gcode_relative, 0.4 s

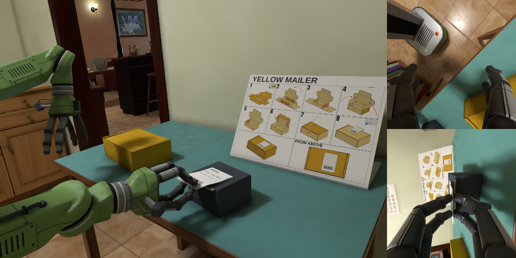R 574 -204 89, 97 -15 -18, -18 2 -98, 0, tips 18 -5 145, 18 9 146, -18 8 146, -18 -5 145. L 476 214 124, -16 -13 -98, 76 62 -21, 126, tips 18 74 147, 18 -74 147, -18 -74 146, -18 74 147. Base. Camera 196 -623 388, 67 68 -29, 70 -71 -8

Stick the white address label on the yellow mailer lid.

T1 G91 G1 X-31.0 Y5.2 Z53.8
T1 M100 (thumb) 1.6 -2.4 1.3
T1 M100 (index) 0.0 -5.4 -1.8
T1 M100 (middle) 0.0 -4.5 -1.9
T1 M100 (ring) 0.0 -2.6 1.6
T2 G91 G1 X-1.2 Y0.1 Z0.6
